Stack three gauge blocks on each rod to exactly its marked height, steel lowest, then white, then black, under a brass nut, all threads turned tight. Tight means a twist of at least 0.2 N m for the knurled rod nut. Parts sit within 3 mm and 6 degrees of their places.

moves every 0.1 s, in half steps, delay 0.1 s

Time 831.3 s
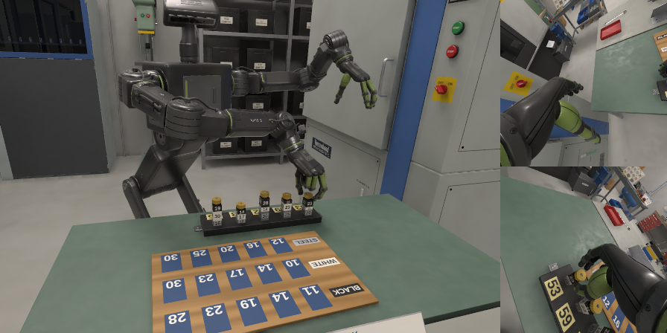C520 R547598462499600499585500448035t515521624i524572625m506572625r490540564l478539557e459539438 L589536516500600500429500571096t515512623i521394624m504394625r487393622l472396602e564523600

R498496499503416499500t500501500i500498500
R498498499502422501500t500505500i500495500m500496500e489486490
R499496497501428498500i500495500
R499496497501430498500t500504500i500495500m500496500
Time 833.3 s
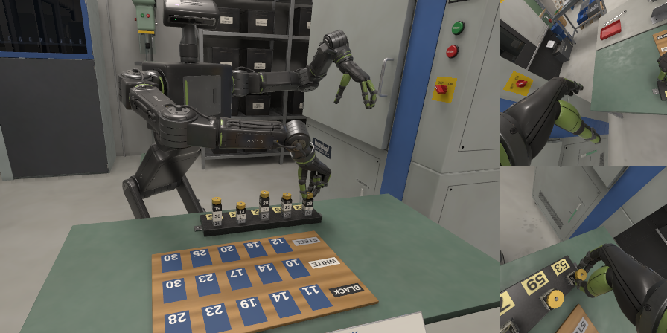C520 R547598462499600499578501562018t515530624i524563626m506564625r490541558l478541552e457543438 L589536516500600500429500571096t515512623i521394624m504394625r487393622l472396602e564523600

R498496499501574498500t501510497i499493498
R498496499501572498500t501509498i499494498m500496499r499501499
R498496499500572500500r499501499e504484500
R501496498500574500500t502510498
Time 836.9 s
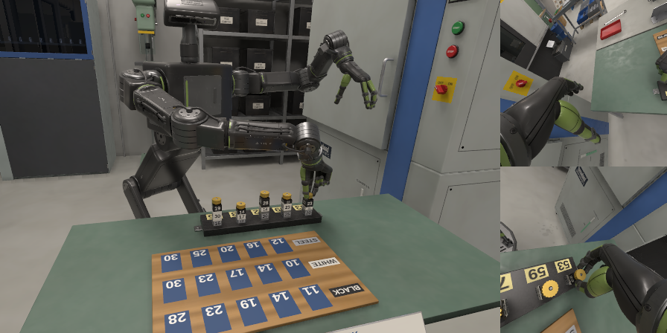C520 R547598461500600500558500581019t514529624i524564625m506563625r490540562l479539556e463544443 L589537516500600500429500571096t515512623i521394624m504394625r487393622l472396602e564523600

R496498498498578499500t503510497m500496498r500500497l500500498
R498498499501578498500t503511497i499494498m500495498l500500498e464472469
R500498500501574498500i499493498m500494498r500501497l500500498e479456479
R499498502498572499500l500501498
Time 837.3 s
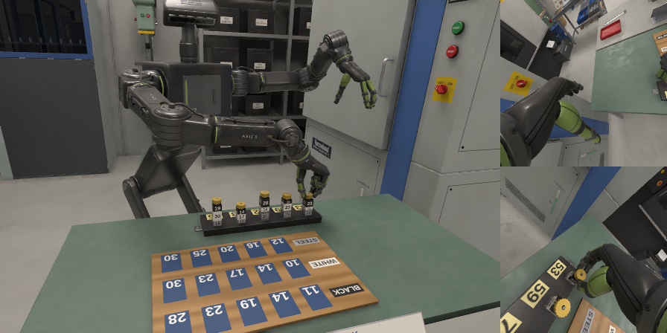C520 R547598462499600500592501539019t514530624i524564625m506563625r490540559l479540553e453541435 L589536516500600500429500571096t515512623i521394624m504394625r487393622l472396602e564523600

R499498502500572500500t502507499i499496499m500497499
R499498502501574498500t502508498i499495499r500501499l500501499
R500496500501576498500t503509498l500501499
R500496500501586498500t503511497m500496498r499501499
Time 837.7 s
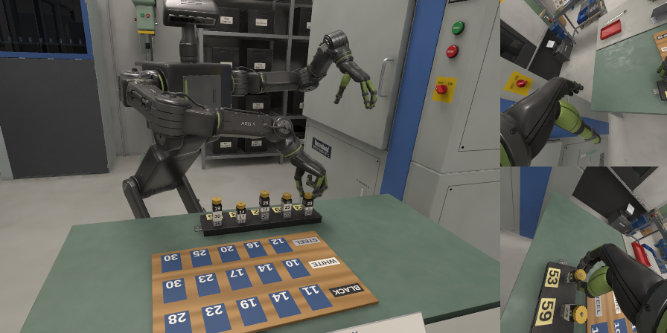C520 R547598462499600500599501486019t514529624i524563625m506563625r490541557l478541551e454535434 L589536516500600500429500571096t515512623i521394624m504394625r487393622l472396602e564523600

R500498500501600498500r499501499e550502538
R500496500500608500500m500497499
R500496500500612500500t503510497r500501499
R500496500500612500500
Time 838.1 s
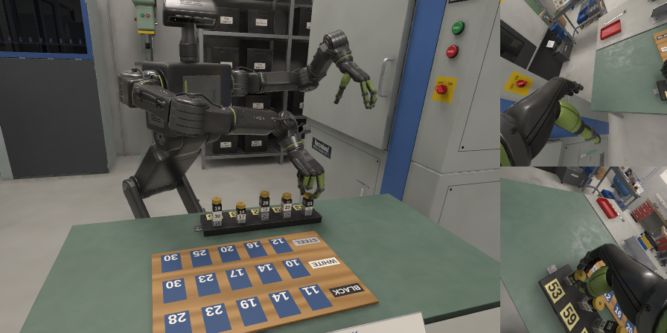C520 R547598462500600500555500416019t514528624i524562625m506562625r490542556l478541551e467538445 L589536516500600500429500571096t515512623i521394624m504394625r487393622l472396602e564523600

R500496500500612500500i499497499e573516592
R499496502500600500500t502505499i499499499m500499499
R497498501499578502500t500500501i500501500m500499500
Rt500498500i500503500m500501499
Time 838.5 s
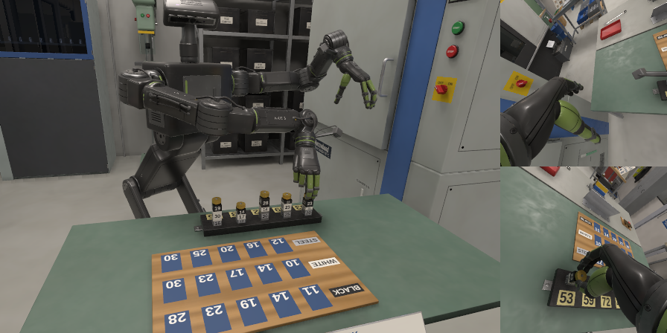C520 R548598462501600499492500400019t514528624i524562625m507564625r490543556l478541551e477540458 L589536516500600500429500571096t515512623i521394624m504394625r487393622l472396602e564523600

R496498500502488501500t500496500i501505501m500503500
R496498500502444501500t501493500i500509501m500507500r500499502l500499501e471492450
R496496498500412500500t501495500i500508500m500508500r500498506l500499503
R496498500500394500500m500505500r500499505l501497504e442482418
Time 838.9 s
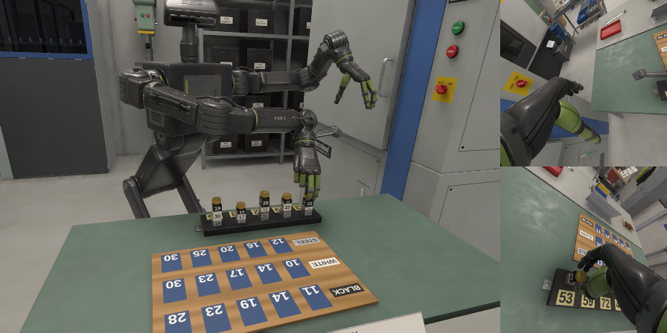C520 R548598462500600500520500402033t514522624i524570626m507570625r490541558l478541552e474539453 L589536516500600500429500571096t515512623i521394624m504394625r487393622l472396602e564523600

R497500501500390500500r500499503l501499506
R497498501500390500500r500500502l500500504e433486432
R497496501500390500500r500500502l500500503
R497496501502396501500r500500502l500500502e444488455
